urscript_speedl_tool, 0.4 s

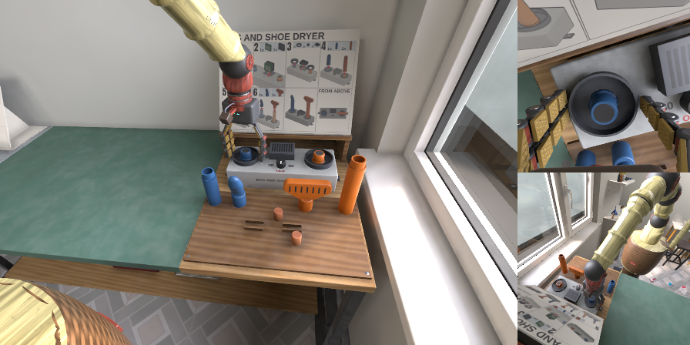R -63 460 620, 1 100 -1, 93 -1 -37, 95. Base. Camera 517, -3 66 75, 100 5 0

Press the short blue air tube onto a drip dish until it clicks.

speedl(in_tool([-0.019, -0.005, -0.071, 0.01, 0.01, -0.05]), a=5)
rq_move(135)
set_base([0.000, 0.000, 0.000])
